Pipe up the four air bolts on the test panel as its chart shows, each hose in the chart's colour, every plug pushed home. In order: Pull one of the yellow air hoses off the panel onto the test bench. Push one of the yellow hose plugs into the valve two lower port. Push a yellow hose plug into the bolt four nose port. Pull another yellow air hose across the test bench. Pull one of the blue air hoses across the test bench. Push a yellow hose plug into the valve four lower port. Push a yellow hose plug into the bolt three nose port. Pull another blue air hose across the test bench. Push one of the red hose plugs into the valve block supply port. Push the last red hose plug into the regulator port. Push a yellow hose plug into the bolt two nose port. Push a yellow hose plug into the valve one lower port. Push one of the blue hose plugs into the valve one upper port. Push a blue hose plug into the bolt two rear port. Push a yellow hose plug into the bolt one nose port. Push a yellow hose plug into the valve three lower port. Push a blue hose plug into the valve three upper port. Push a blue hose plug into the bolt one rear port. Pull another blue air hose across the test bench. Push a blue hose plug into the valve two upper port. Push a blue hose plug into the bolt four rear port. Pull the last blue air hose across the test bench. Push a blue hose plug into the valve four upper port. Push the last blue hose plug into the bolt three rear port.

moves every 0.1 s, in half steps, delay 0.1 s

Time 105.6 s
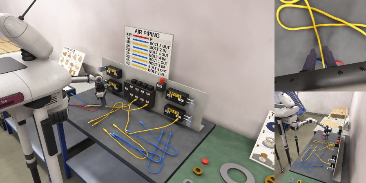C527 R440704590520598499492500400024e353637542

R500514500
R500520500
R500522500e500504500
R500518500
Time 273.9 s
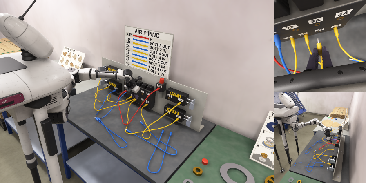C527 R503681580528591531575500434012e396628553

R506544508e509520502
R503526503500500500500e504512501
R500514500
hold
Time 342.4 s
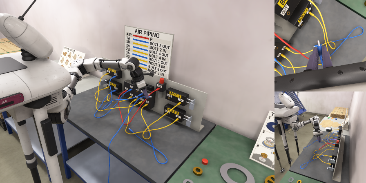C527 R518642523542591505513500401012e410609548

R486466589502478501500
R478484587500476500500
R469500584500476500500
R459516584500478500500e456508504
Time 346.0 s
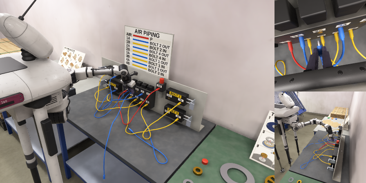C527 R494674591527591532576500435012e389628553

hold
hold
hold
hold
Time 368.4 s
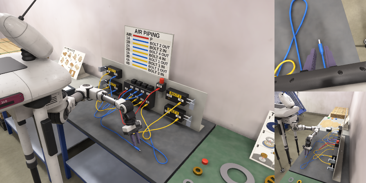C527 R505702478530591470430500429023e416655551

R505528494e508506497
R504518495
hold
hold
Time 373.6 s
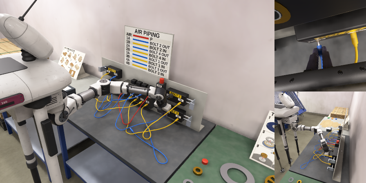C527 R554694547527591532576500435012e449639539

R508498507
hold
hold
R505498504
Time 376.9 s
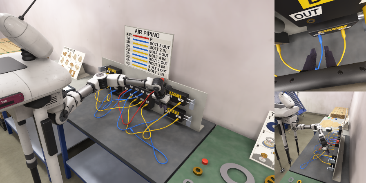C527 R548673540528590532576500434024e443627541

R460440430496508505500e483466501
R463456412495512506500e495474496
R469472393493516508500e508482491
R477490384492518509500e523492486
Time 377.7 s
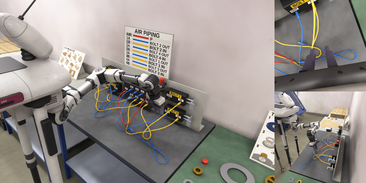C527 R536660500526594521562500421027e446620538

R516550387496518507500e560520459
R516550387496518507500
R518552388495518506500
R517558395496518505500
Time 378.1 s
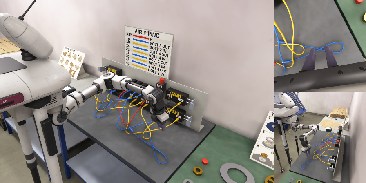C527 R539671475523596514550501414027e460624528

R515566404498518506500e550530448
R515572422498516506500e541536456
R513574442496512505500e532536464
R510560467497508503500e516532482
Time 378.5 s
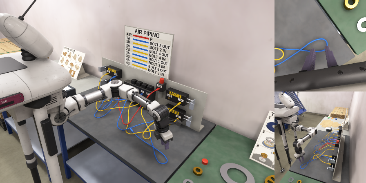C527 R543685455520597510539501408027e471632517

R506538487e507524492
R503516497e501510498
R500506500e499504502
Re499498502
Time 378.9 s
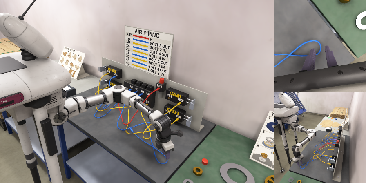C527 R544695450519598508536501407027e474637514

R500500500
hold
R500508500
R500518500
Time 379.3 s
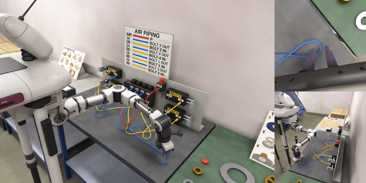C527 R544695450519598508536500407027e474637514

R499532502
R500542503498500499500
R500544503
R502540504e499516502
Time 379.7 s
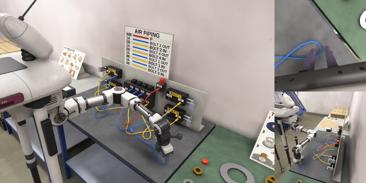C527 R544701450520598507536500407027e473640515

R503534503e500508500
R503526503e500510497
R502516501
R503508500
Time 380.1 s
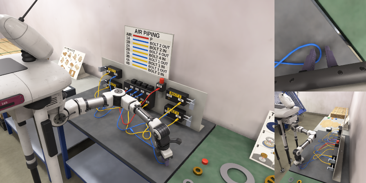C527 R545708451520598507536500407027e473644515

R501508498
hold
R500506500500500500474
hold
hold
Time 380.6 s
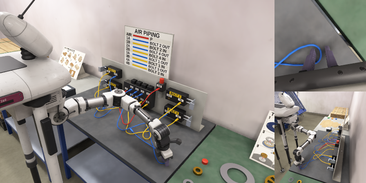C527 R545709451520598507536499407026e473644515

hold
hold
hold
hold
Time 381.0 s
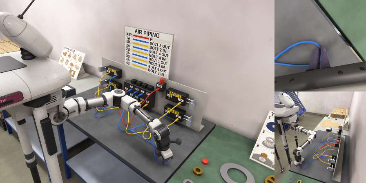C527 R545709451520598507536500407005e473644515

hold
R503496497
R505484494
R508462488500502500500
R509444484500504500500
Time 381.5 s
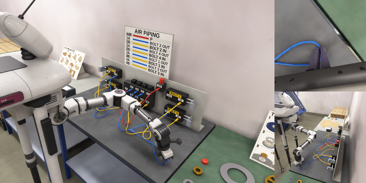C527 R545708451520598507536500407005e474643514

R511434481
R513430482500502500500e511460481
R512428484500508500500e508458485
R511422488500514500500e505462488
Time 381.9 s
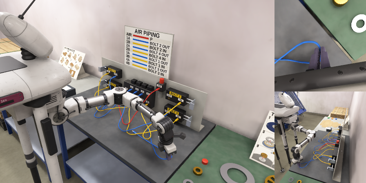C527 R548694447520598507534500406005e476637511

R508412494500522500500e501460493
R507408498500532500500e495456496
R507404504500536500500e493456499
R506402505500538500500e494460498
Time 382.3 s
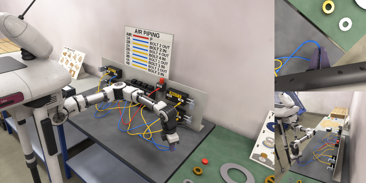C527 R549676445521598503518500402005e476628509

R506402505500540500500e494458495
R505406507500542500500
R501412511500548500500
R497420519500558500500
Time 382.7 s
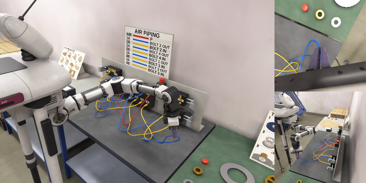C527 R550652447521598496483500401005e474618509

R495428527500568500500
R492434533500574500500e491482508
R491438535500576500500e490480505
R490440533500576500500e497484497
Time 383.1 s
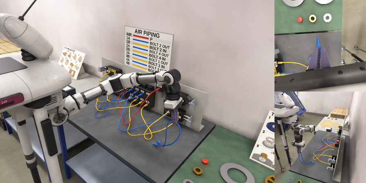C527 R549638452517598488442500418005e473616510

R488446532500574500500e497484495
R488450532500572500500
R485454535500568500500
R483460535500564500500e495476493
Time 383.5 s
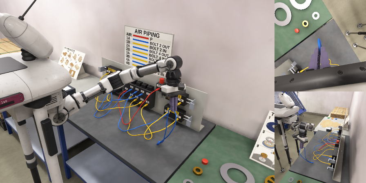C527 R547626459508598481408500461005e472612509

R485466535500560500500e487466494
R485468532500556500500e494470489
R489474525500542500500e494476489
R494484516500528500500e492478493
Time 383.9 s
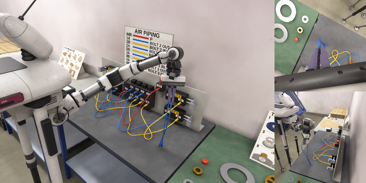C527 R543618467499598479400500506005e471606507

R496492507
hold
R500500500501500498500
hold
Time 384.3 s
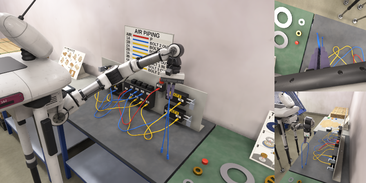C527 R542616468496598479402500518005e470603506

R500498500500500500500
hold
R500500500
hold
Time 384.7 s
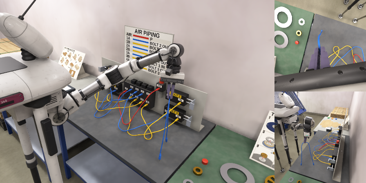C527 R542616469496598479402500519005e470603506

hold
hold
hold
hold
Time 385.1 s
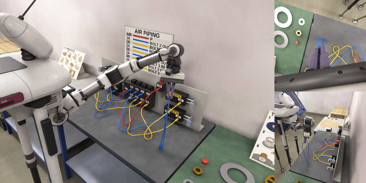C527 R542616469496598479402500519005e470603506

hold
hold
hold
hold
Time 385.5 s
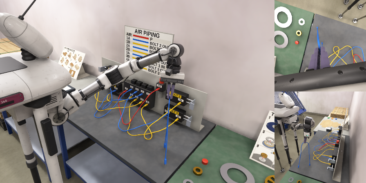C527 R542616469496598479402500519005e470603506

hold
hold
hold
hold
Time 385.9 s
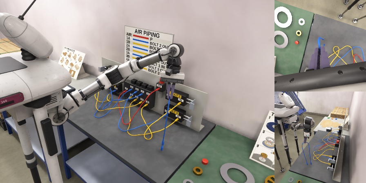C527 R542616469496598479402500519005e470603506

hold
hold
hold
hold
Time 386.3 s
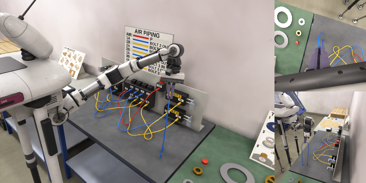C527 R542616469496598479402500519005e470603506

hold
hold
hold
hold
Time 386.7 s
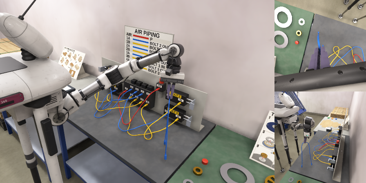C527 R542616469496598479402500519005e470603506

hold
hold
hold
hold
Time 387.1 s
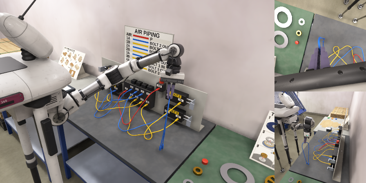C527 R542616469496598479402500519005e470603506

hold
hold
hold
hold
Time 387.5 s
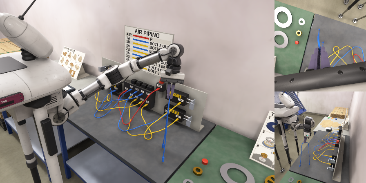C527 R542616469496598479402500519005e470603506

hold
hold
hold
hold
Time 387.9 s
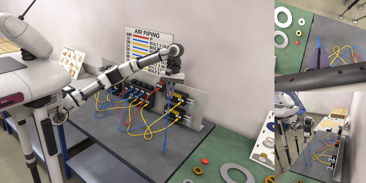C527 R542616469496598479402500519005e470603506

hold
hold
hold
hold
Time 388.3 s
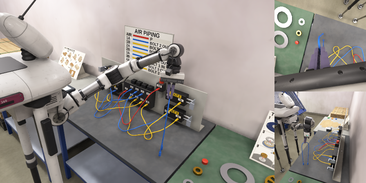C527 R542616469496598479402500519005e470603506

hold
hold
hold
hold
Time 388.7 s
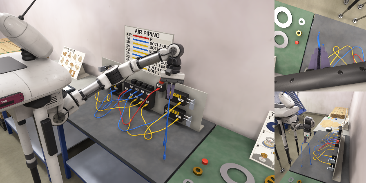C527 R542616469496598479402500519005e470603506

hold
hold
hold
hold
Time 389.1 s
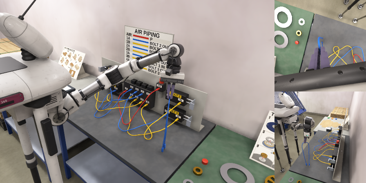C527 R542616469496598479402500519005e470603506

hold
hold
hold
hold
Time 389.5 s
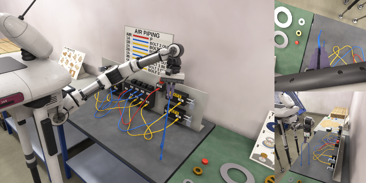C527 R542616469496598479402500519005e470603506

hold
hold
hold
hold
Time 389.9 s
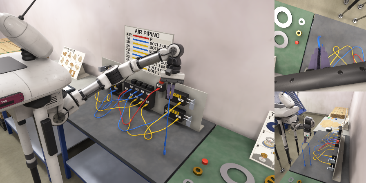C527 R542616469496598479402500519005e470603506

hold
hold
hold
hold
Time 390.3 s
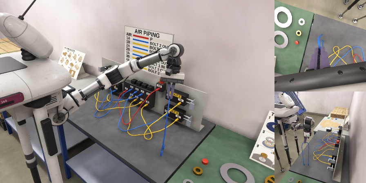C527 R542616469496598479402500519005e470603506

hold
hold
hold
hold
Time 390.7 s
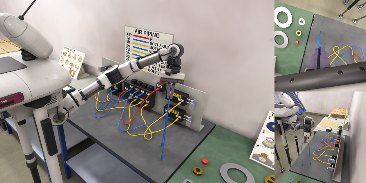C527 R542616469496598479402500519005e470603506

hold
hold
hold
hold
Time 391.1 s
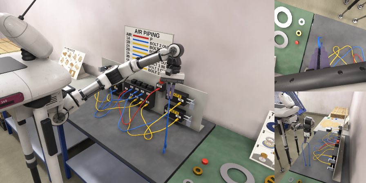C527 R542616469496598479402500519005e470603506

hold
hold
hold
hold
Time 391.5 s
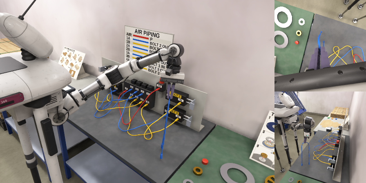C527 R542616469496598479402500519005e470603506

hold
hold
hold
hold
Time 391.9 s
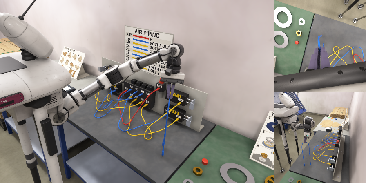C527 R542616469496598479402500519005e470603506

hold
hold
hold
R497502503500502500500
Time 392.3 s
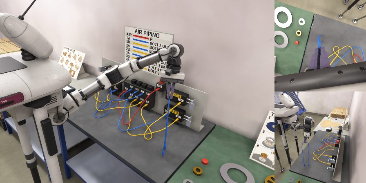C527 R542616469496598479402500519005e470603506

R493504505
R485506508500504500500
R477506512500508500500
R468508515500510500500
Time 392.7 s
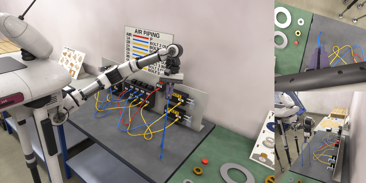C527 R540617470496598480402501521005e468605510

R463508518499510502500
R460508521499510502500e471506539
R459508523500510500500e469504539
R455510524500512500500e463502542
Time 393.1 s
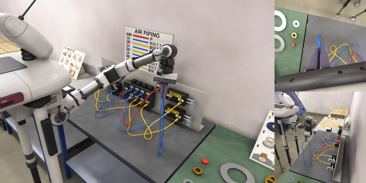C527 R533618473495598480404501528005e464606516

R449512528499514502500e453492544
R442516529499514502500e451496547
R438518531500514500500e449508549
R437522533500514500500e441500547
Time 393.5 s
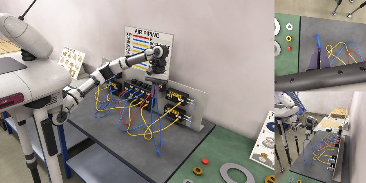C527 R522621479493598480407501537005e454606526

R436524534499514502500e436498545
R434530536499512502500e439512545
R432538536500508500500e436522545
R432544536502506501500e422508541
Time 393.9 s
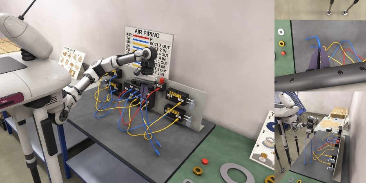C527 R508627486491598481411501546005e441607537

R432548536500506503500e419508538
R432556536499504502500e425528538
R434562536e419524532
R439568534e415512524
